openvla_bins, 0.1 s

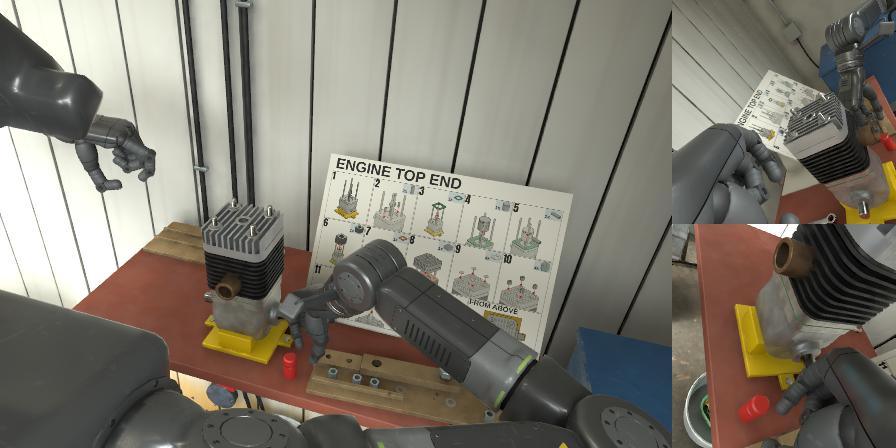R -45 192 767, -8 88 47, -57 -43 70, 12, tips 15 27 124, 16 66 125, 6 43 73, -10 40 65, -21 39 59. L -315 -59 779, 33 81 49, -94 29 16, 17, tips 17 -24 106, 17 -69 108, 6 -43 74, -10 -41 66, -22 -39 60. Base. Camera 633, 5 -85 -52

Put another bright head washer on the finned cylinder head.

144 132 124 126 122 128 43 128 128 128 128 128 128 128 128 128 128 128 128 128 128 128 128 128 128 128 128 128 47 128 128 128 128 128 128 128 128 128 128 128 128 128 128 128 128 128 128
